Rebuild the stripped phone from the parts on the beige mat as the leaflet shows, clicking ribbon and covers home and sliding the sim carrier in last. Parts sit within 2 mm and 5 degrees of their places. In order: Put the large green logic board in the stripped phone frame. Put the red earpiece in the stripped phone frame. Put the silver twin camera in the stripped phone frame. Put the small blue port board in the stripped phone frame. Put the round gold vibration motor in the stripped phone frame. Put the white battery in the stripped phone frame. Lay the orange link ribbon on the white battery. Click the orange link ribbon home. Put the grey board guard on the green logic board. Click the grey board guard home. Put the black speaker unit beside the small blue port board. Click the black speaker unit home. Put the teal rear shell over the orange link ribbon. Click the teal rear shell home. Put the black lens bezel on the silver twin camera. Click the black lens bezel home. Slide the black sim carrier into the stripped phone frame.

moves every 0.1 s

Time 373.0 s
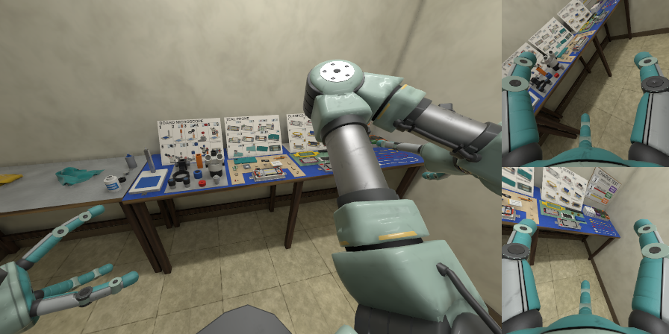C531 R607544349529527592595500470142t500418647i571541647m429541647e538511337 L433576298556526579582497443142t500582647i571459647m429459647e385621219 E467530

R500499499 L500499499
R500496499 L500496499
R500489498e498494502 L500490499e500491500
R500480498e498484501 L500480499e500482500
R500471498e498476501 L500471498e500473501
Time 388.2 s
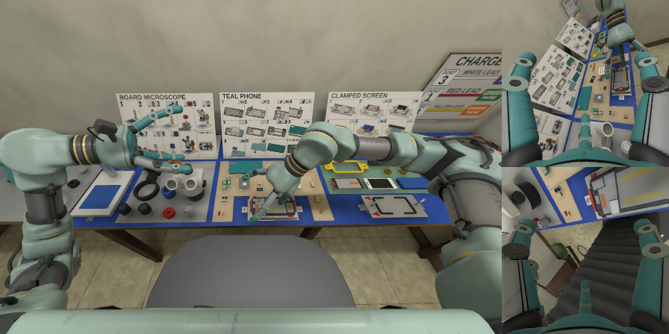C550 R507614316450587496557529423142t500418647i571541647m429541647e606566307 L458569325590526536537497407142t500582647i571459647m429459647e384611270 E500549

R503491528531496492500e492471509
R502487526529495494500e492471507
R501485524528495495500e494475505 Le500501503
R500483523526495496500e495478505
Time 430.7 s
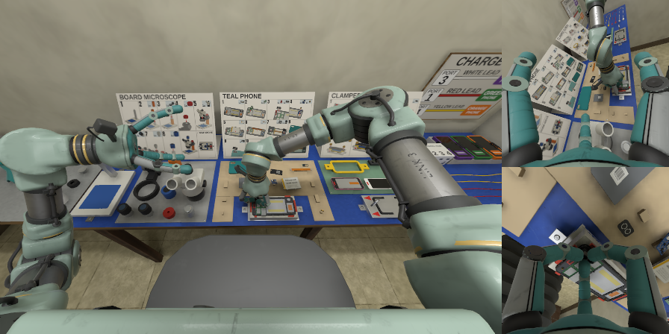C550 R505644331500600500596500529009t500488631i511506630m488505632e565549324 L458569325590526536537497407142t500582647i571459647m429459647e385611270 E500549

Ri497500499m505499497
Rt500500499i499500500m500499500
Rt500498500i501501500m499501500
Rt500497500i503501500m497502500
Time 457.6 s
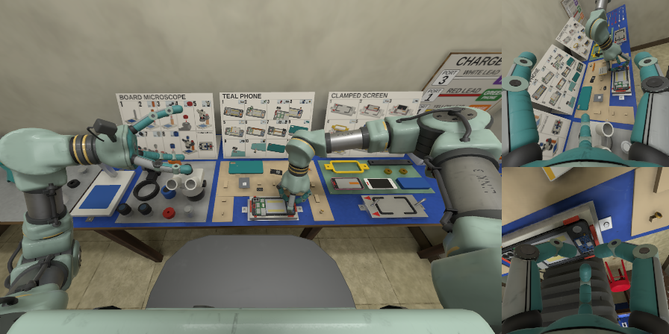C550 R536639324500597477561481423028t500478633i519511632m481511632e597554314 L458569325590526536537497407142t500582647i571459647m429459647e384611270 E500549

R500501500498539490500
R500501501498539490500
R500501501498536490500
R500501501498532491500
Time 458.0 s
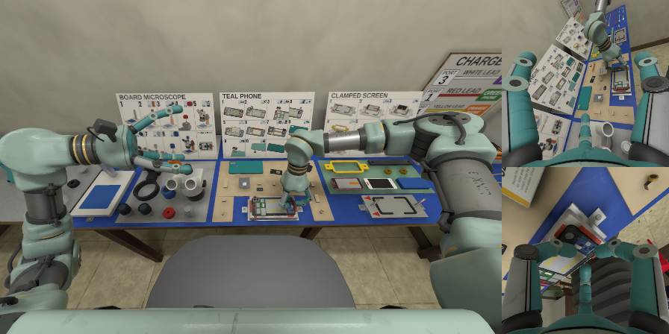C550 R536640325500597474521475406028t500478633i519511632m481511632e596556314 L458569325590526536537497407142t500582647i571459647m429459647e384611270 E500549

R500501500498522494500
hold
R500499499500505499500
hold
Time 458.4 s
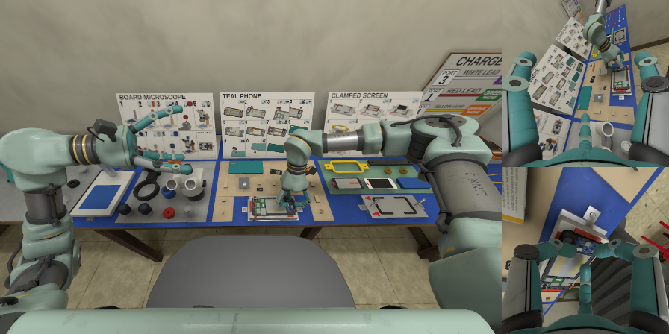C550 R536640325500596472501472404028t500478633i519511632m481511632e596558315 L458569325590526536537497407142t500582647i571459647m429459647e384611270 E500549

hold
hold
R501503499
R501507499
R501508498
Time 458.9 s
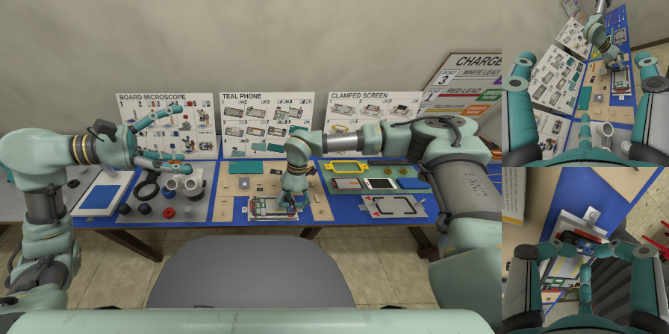C550 R536641325500596473501473404028t500478633i519511632m481511632e596558315 L458569325590526536537497407142t500582647i571459647m429459647e384611270 E500549

R501505497
R501502496
R501500495
hold
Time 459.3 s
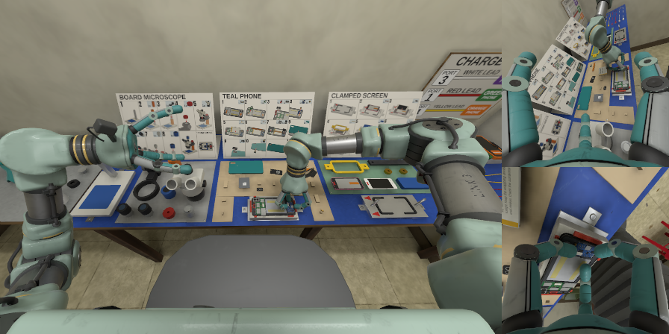C550 R536643324500596473501473404028t500478633i519511632m481511632e596559314 L458569325590526536537497407142t500582647i571459647m429459647e384611270 E500549

hold
hold
hold
R501497501
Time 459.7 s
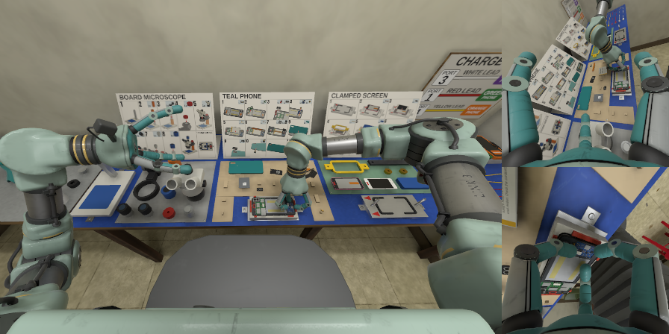C550 R536643324500596473501473404028t500478633i519511632m481511632e596559314 L458569325590526536537497407142t500582647i571459647m429459647e384611270 E500549

R501494504
R500486504
R500481502
R500483500
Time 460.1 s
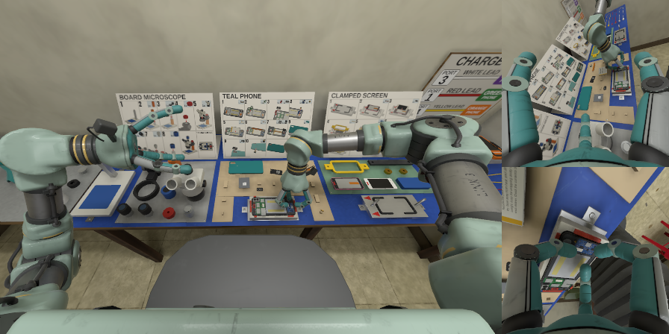C550 R536640325500596473501473404028t500478633i519511632m481511632e596557314 L458569325590526536537497407142t500582647i571459647m429459647e384611270 E500549

hold
R501495499
hold
hold
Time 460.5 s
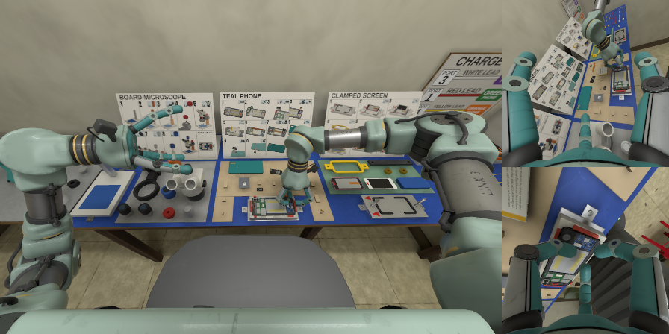C550 R536637325500596473501473404028t500478633i519511632m481511632e596556314 L458569325590526536537497407142t500582647i571459647m429459647e384611270 E500549

hold
R505498498508501506500t500502499i498498499m502498499
R509497497517503513500t500509495i488493493m512493493
R514496496526506519500t500502499i497498499m503498499
R517496496531508523500t500509496i489494493m511494493e567514447
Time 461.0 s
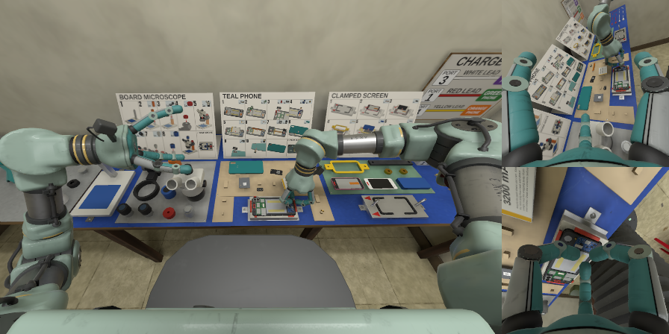C550 R538637325490599487501487401014t500483630i512507629m488507629e607557308 L458569325590525536537497407142t500582647i571459647m429459647e385611270 E500549

R518497496534510525500t500498503i504502504m496502504
R519498496534511526500t500502499i496498499m504498499
R522498496533513526500t500495503i506504505m494504505
R527499496531515524500t500497502
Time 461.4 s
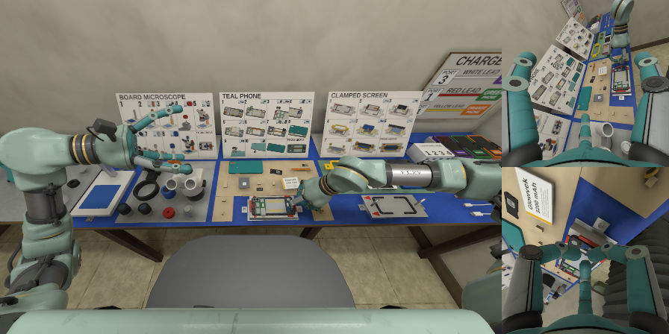C550 R543637326464590525487522403012t500484630i511506630m489506630e627565287 L458569325590526536537497407142t500582647i571459647m429459647e384611271 E500549

R537501496523519519500
R546503496512521512500
R547506499495521501500
R543509502480519492500e502486501
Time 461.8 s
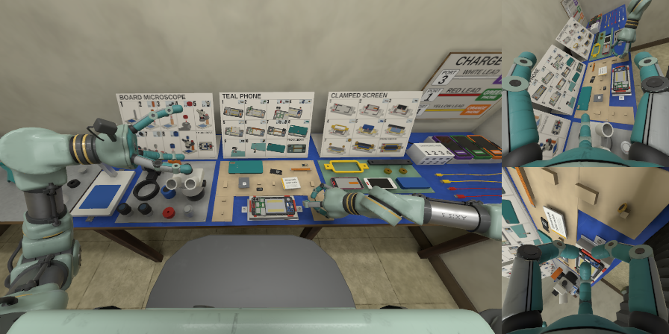C550 R556637326460578548463534414021t500481633i516509633m484509633e638569265 L458568325590526536537497407142t500582647i571459647m429459647e384611271 E500549

R535512504469515486500e490483529
R528514503464512484500e483484543
R521515501467508486500
R515515500473505489500
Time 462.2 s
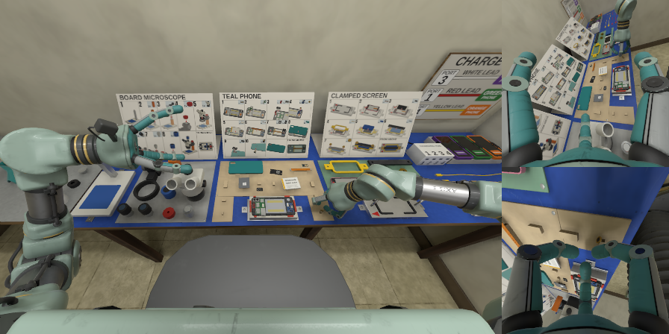C550 R567643326479595523453510412021t500481633i516509633m484509633e634565275 L458569325590526536537497407142t500582647i571459647m429459647e384612271 E500549

R509510499483502493500
R505505499491501496500
hold
R500499499499500499500
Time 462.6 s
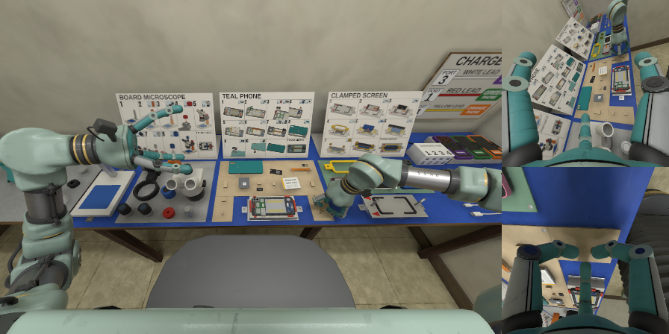C550 R570646326485598508451500413021t500481633i516509633m484509633e631564280 L458569325590526536537497407142t500582647i571459647m429459647e384611271 E500549

hold
hold
R499502498499502493500t500498500i502501500m498501500
R498505497498504487500
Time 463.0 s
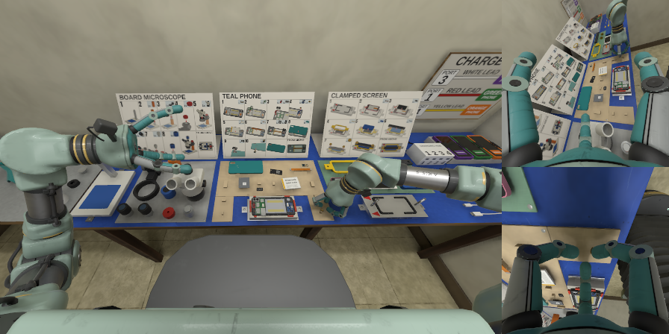C550 R569646326486599508451500413022t500481633i516510633m484510633e631564281 L458569325590526536537497407142t500582647i571459647m429459647e384611271 E500549

R497508497498505484500
R497509498499505486500
R498511498499503490500
R499511499
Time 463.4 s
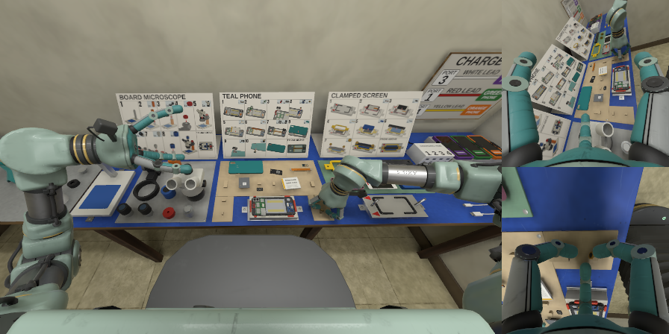C550 R569649325502600506447506415025t500479633i518510633m482510633e625565289 L458569325590526536537497407142t500582647i571459647m429459647e384611271 E500549

R500508499500501498500
hold
hold
R500500499
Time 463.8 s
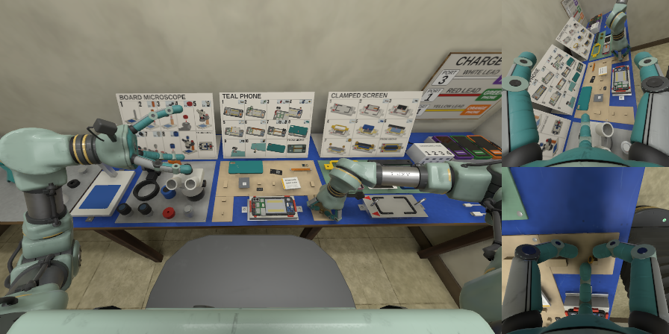C550 R569652325504600506447507416025t500479633i518510632m482510632e624566290 L458569325590526536537497407142t500582647i571459647m429459647e384611271 E500549

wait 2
R501500499500497500500t500506500i496498500m504497500
R501500499500495500500
R501500499500495500500t500505500i496498500m504498500
Rt500500499i499500500m501500500
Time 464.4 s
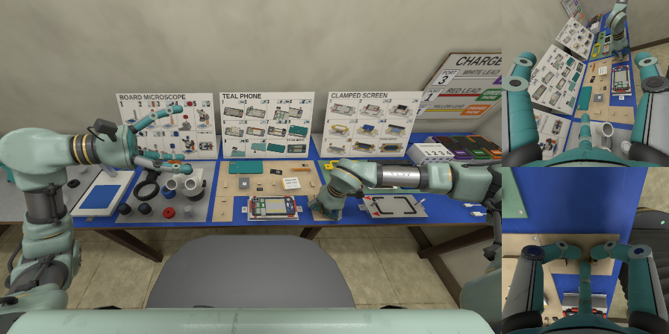C550 R569652325504600506450507414016t500485633i514508632m486508632e624566290 L458569325590526536537497407142t500582647i571459647m429459647e384611271 E500549

Rt500502498i497498498m503499498
Rt500504498i494496497m506497497
Rt500505498i494496496m507496496
R500499499501499500500i494497497
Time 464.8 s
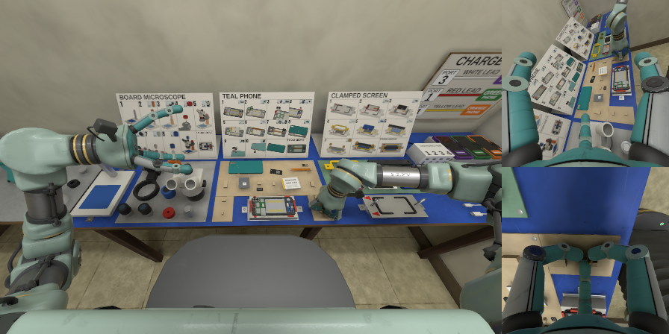C550 R569652325504600506451507413009t500489630i512506631m488505631e624566290 L458569325590526536537497407142t500582647i571459647m429459647e384611271 E500549

R501497500505499498500t500502499
R502496500509500495500t500497503i500502502m500502502
R503496501513500493500m500503503
R503496501516500491500i500502502
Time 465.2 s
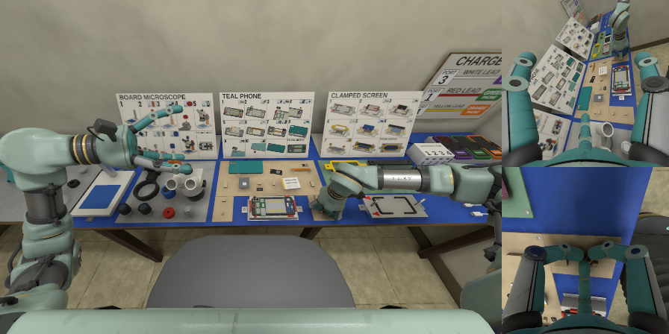C550 R570651325508599513452515414011t500488632i513506633m488506633e624566290 L458569325590526536537497407142t500582647i571459647m429459647e384611271 E500549

R503497501516500491500i499501501m500502501
R502498501515500492500e490492513
R502499501513500493500m501501500e480473526
R501499501510500495500i499500500e468450540
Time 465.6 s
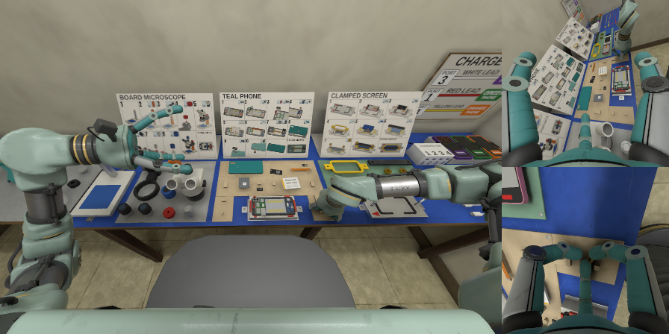C550 R571651326516594530454534418012t500487633i513507633m487508633e622564293 L458569325590526536537497407142t500582647i571459647m429459647e384612271 E500549

R503499501507500496500i498500500e465448538
R504499501
R505499500m501500500
Ri498500499m501500499
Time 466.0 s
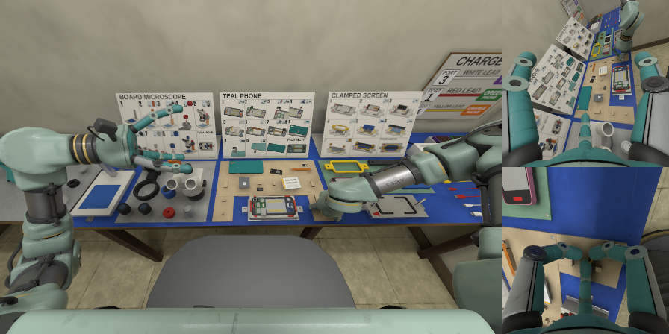C550 R572650327519592535455540420012t500487633i512507634m487508634e614551302 L458569325590526536537497407142t500582647i571459647m429459647e385611271 E500549

hold
Rm502500499
hold
hold
Ri499500499m503499499
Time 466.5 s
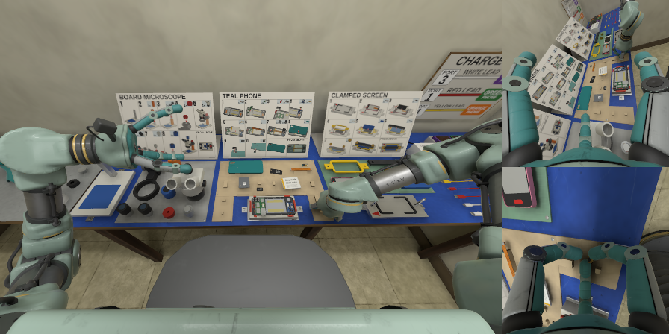C550 R572650327520592535455540420012t500487633i512507633m487508633e614550302 L458568325590526536537497407142t500582647i571459647m429459647e384611271 E500549

Rt500494500i504502499m497502499
R500500499i505503499m496503499e496499503
Ri505503499m496503499e495497504
Rm497502500
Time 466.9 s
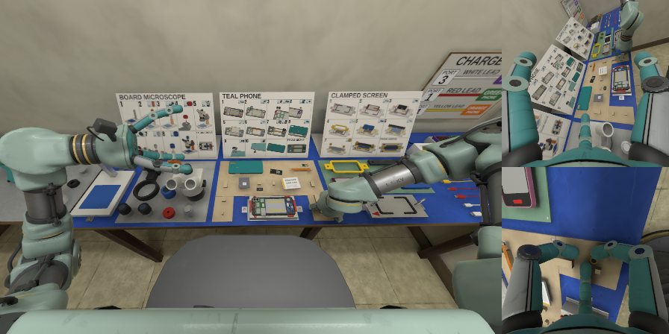C550 R572651327520592535455540420020t500481633i516509632m485509632e613550303 L458569325590526536537497407142t500582647i571459647m429459647e384611271 E500549

hold
Ri502501501m498501501
hold
R500497499
R500494498499498500500i501501502m498501502e506501495
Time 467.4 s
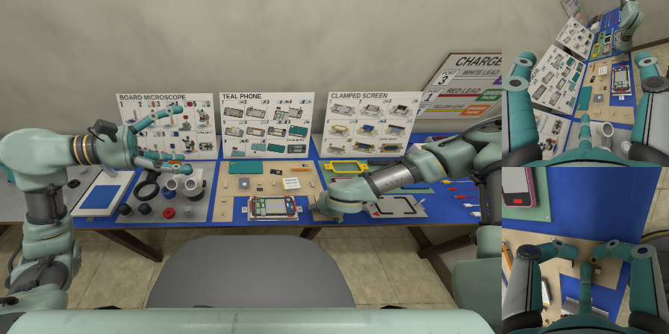C550 R572651327520592535455540420024t500481633i518510632m483510632e613550303 L458569325590526536537497407142t500582647i571459647m429459647e384612270 E500549

R499489497497493498500e507498494
R499485496494485497500i499500501m500500501e510496490
R499486497490475495500i499499500m501499500e512497488
R499489497486466494500e516499485
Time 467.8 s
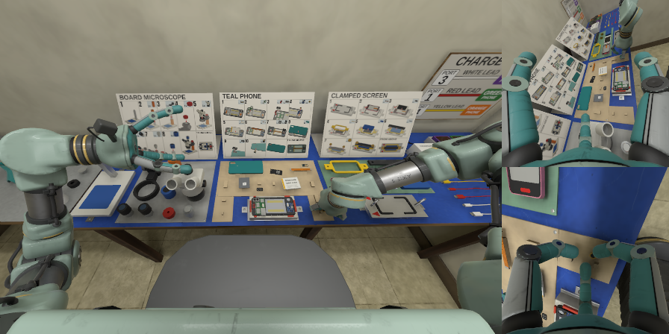C550 R572647326517593531472535411024t500481633i517510633m483510633e616549300 L458569325590526536537497407142t500582647i571459647m429459647e384612271 E500549

R499493498484460493500e515503486
R500495499483457494500e514507486
R500496499484456495500e513509487
R500496498485456497500e510506489
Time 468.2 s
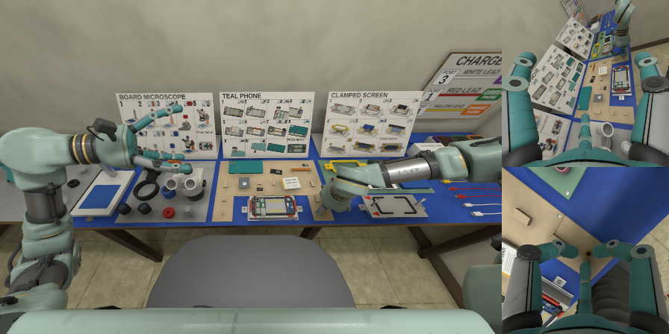C550 R571645325512597520518518403023t500481633i517510633m483510633e621550296 L458568325590526536537497407142t500582647i571459647m429459647e384611271 E500549

R499497498486455498500e508503492
R499498498486455499500e506505494
R499498499487454501500
R500498499488455502500
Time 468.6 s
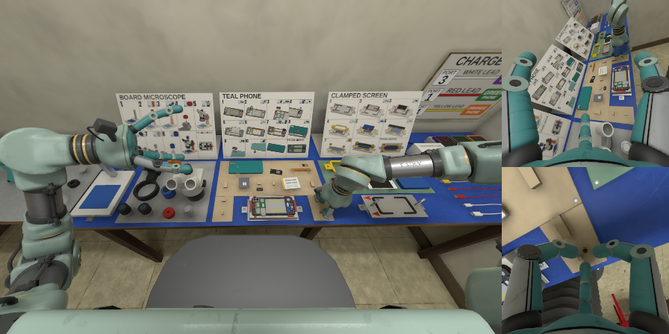C550 R571645325505600509562504422023t500481633i517510633m483510633e623551293 L458569325590526536537497407142t500582647i571459647m429459647e384611271 E500549

R500498499490458503500e502500498
R500498498492465503500
R499499498494477502500
R500499499497488501500
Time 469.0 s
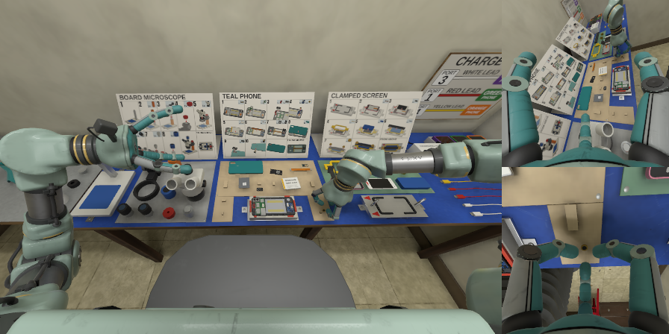C550 R571645324500600501586500449023t500481633i517510633m483510633e623551293 L458569325590526536537497407142t500582647i571459647m429459647e384612271 E500549

hold
hold
hold
R499505497t500502500i498499500m502499500
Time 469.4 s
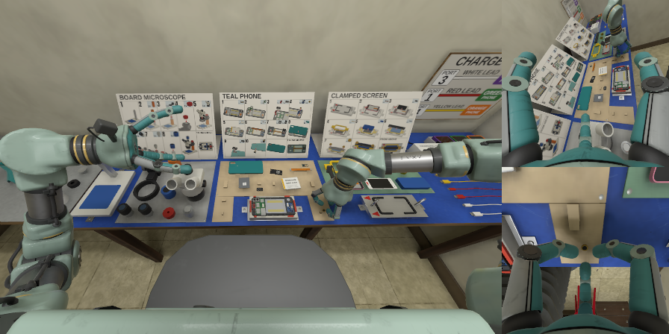C550 R571645324500600500587500451023t500481633i517510633m483510633e623551293 L458569325590526536537497407142t500582647i571459647m429459647e384612270 E500549

R499510496t500502499i497498498m503498498
R499514496t500504498i494497497m506497497
R500514497t500501499i498499499m502499499
R500512498t500502499i497498499m503498499
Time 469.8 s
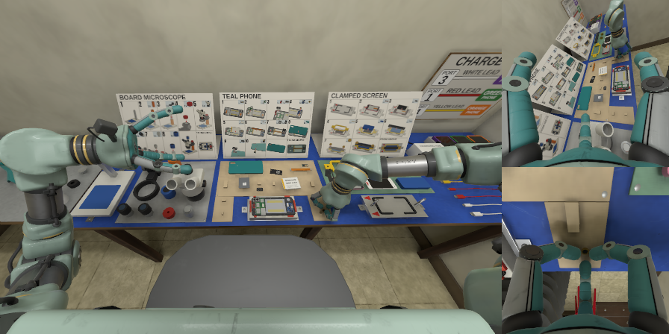C550 R570650323500600500587500451015t500484631i513508631m487507631e623554293 L458569325590526536537497407142t500582647i571459647m429459647e384612270 E500549

R500510499t500499501i502501501m498501501
hold
R499503499
Rm499501501
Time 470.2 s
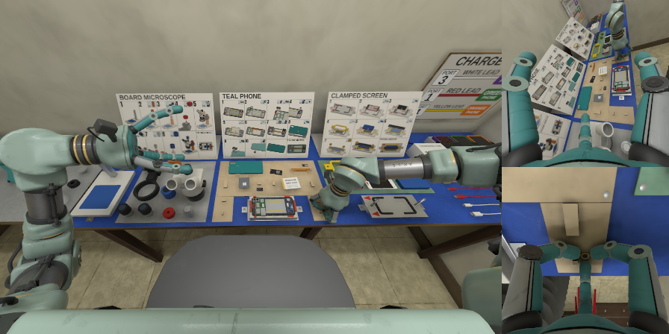C550 R570652323500600500587500451017t500483632i515508632m486508632e622555294 L458569325590526536537497407142t500582647i571459647m429459647e384612270 E500549

hold
R500499499500500501500i500500501
Rm499500501
Rt500499501
hold
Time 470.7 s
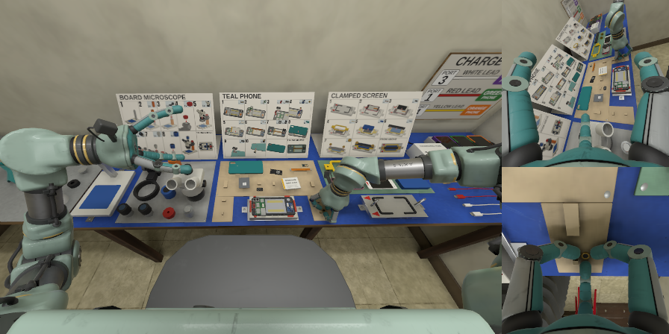C550 R570652324499600500587501451018t500483633i515508632m485508632e622555294 L458569325590526536537497407142t500582647i571459647m429459647e384612270 E500549

Rt500505500i496498500m504498500
R500500499
Rt500505500i496498500m504498500
R501501499t500504500i496498500m504497500
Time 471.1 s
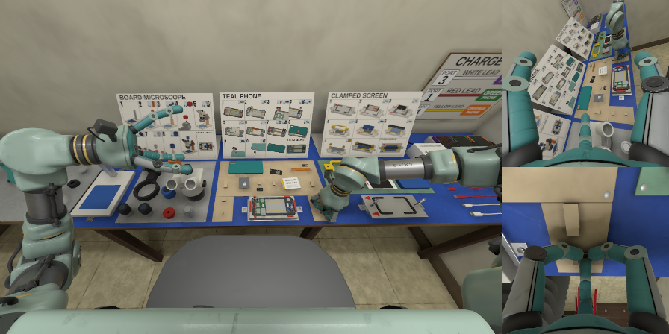C550 R570652324499600500587501451008t500488632i511506632m489506632e623555294 L458569325590526536537497407142t500582647i571459647m429459647e384612271 E500549

Rt500504500i496498500m504498500
Rt500499500i500499500m500499500
R501501499499500500500t500501498i497498498m503498498
Rt500503497i496497496m505497496
R499496499501500501500i496498497m504498497
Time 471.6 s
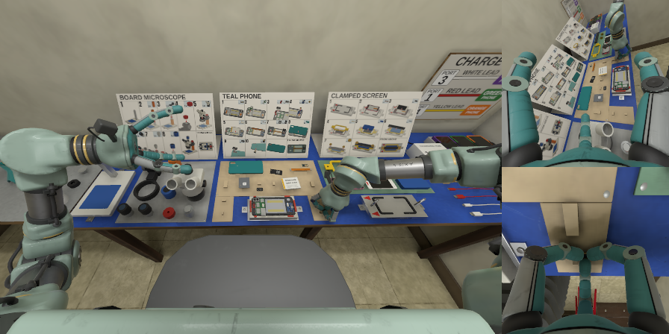C550 R570652324499600500587501451007t500489632i510505632m490505632e623555294 L458569325590526536537497407142t500582647i571459647m429459647e384612271 E500549

R497487499505500503500
R494480499514500508500m504498497
R490477500524501514500i495498497m505498497
R485479500532501520500t500504497i494497496m506497496
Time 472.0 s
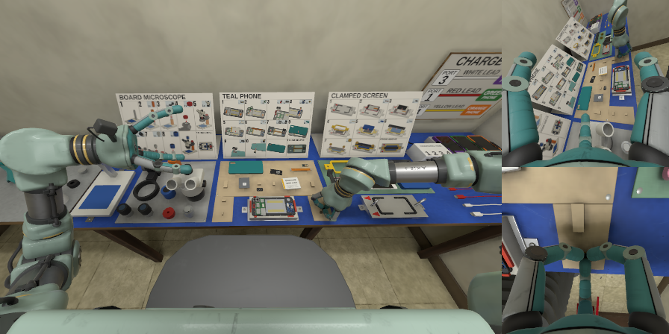C550 R569648324492599511586512451006t500489632i510505632m490505632e627555287 L458569325590526536537497407142t500582647i571459647m429459647e384612270 E500549

R480482501536500525500
R477485501532499525500
R477488502524498521500
R478491502515498516500
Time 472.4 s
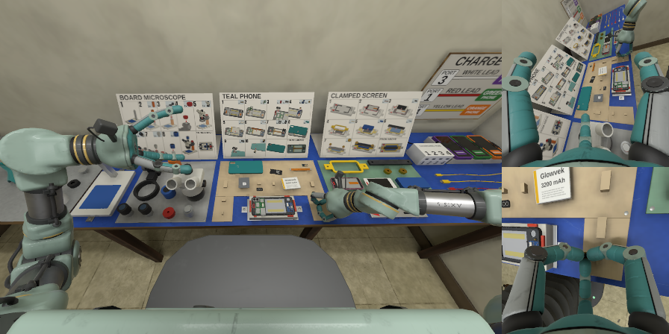C550 R561643326469584544578549462006t500489632i510506632m490505632e636563271 L458569325590526536537497407142t500582647i571459647m429459647e384612271 E500549

R478494503510498513500e503526484
R478495503508498512500e501534482
R478495504505499509500e498538486
R471494508494499501500e485527519
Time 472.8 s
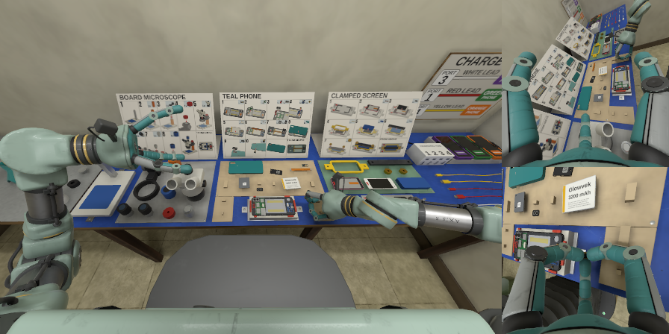C550 R554641327457574551572563469006t500489632i510506632m490505632e637572266 L458569325590526536537497407142t500582647i571459647m429459647e384612271 E500549

R462494511482498491500
R458495512472498481500
R461496510468498474500m507496495
R468498507467498469500
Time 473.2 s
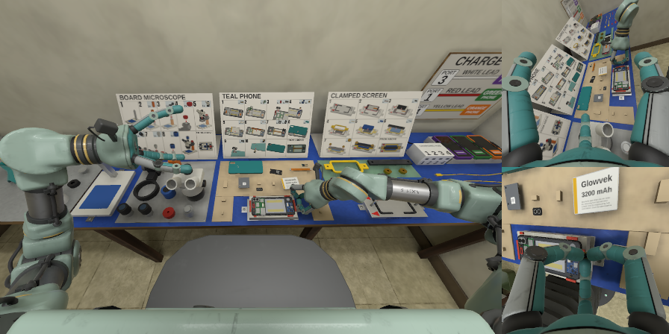C550 R542641331468590531580543457006t500489632i510506632m490505632e625574287 L458569325590526536537497407142t500582647i571459647m429459647e384612271 E500549

R474498505469499468500
R482502502476500474500
R489505501485500482500
R495506499
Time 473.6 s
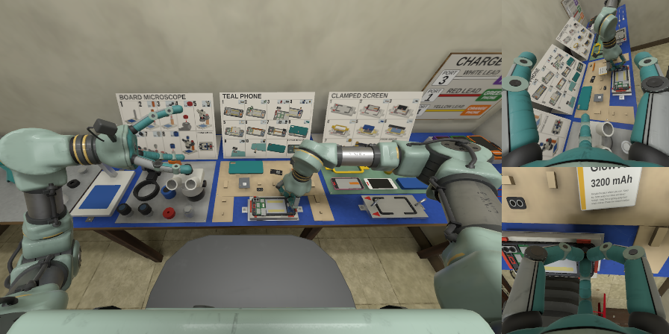C550 R537642332497600503587504451006t500489632i510506632m490505632e604568308 L458569325590526536537497407142t500582647i571459647m429459647e385611270 E500549

R499503499497500496500
hold
hold
hold
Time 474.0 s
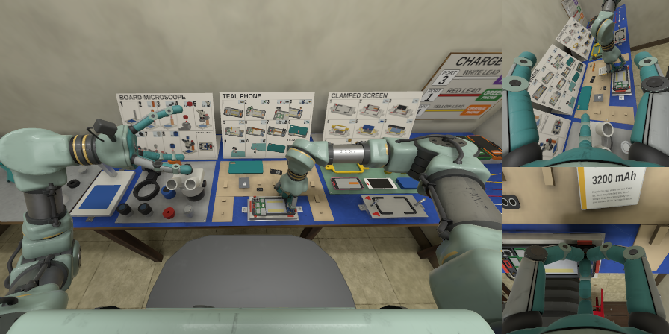C550 R536643332500600500587500451006t500489632i510506632m490505632e601567311 L458569325590526536537497407142t500582647i571459647m429459647e384612270 E500549

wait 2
R501501499
R502503499
R502504499500501500500
R501504499
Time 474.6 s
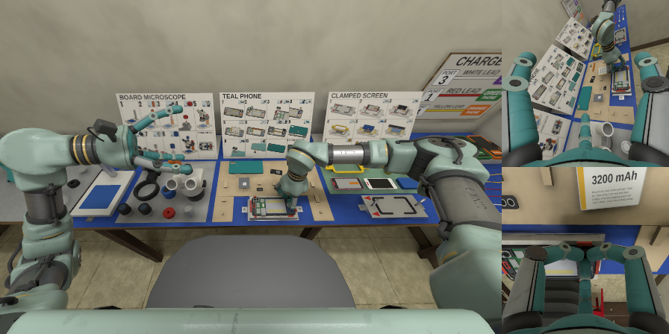C550 R536644332500600500587500451006t500489632i510506632m490505632e601568310 L458569325590526536537497407142t500582647i571459647m429459647e384612270 E500549

hold
hold
hold
hold
Rt500502499i497498498m504498498
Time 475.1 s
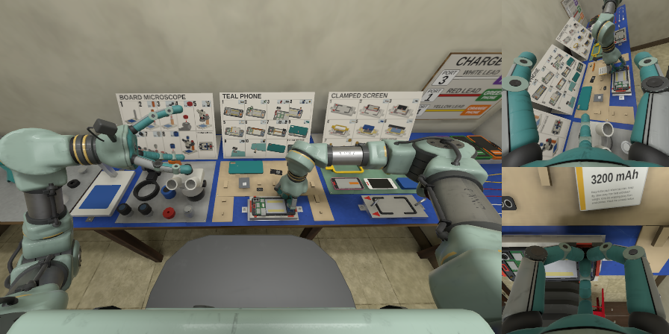C550 R536645332500600500587500450006t500489632i510506632m490505632e601569310 L458569325590526536537497407142t500582647i571459647m429459647e384612270 E500549

Rt500499500i499500500m501500500
Rt500498500i501501500m499501500
Rt500497500i503502500m497502500
Rt500496500i504502500m495503500
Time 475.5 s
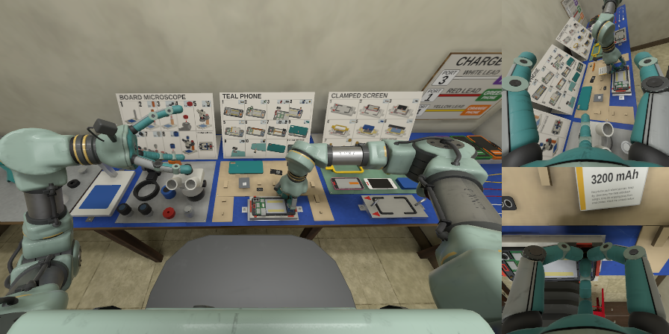C550 R536645332500600500587500450009t500487632i511506632m489506632e601569310 L458569325590526536537497407142t500582647i571459647m429459647e384612270 E500549

Ri504502500
Rt500498500
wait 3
R501498499
R501497499
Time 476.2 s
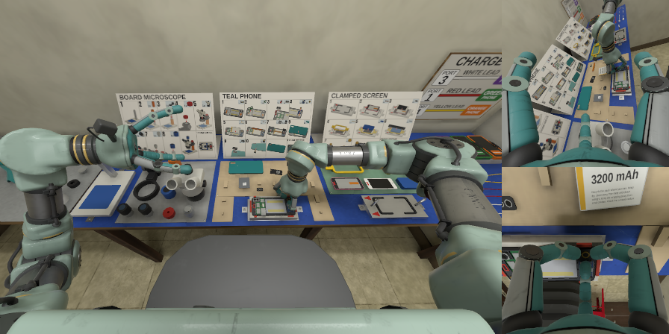C550 R536645332500600500587500450017t500484632i514508632m486508632e601568310 L458569325590526536537497407142t500582647i571459647m429459647e384612270 E500549

R501494499
R500491499
R500486499t500499501i500500501
R500482499
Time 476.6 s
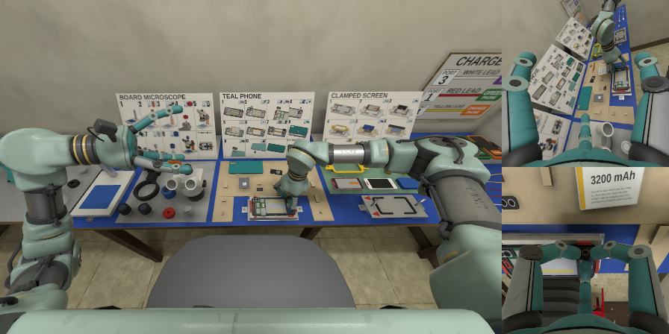C550 R536642332500600500587500450017t500484632i515508632m486508632e601567310 L458569325590526536537497407142t500582647i571459647m429459647e384612270 E500549

R501483499
hold
hold
hold
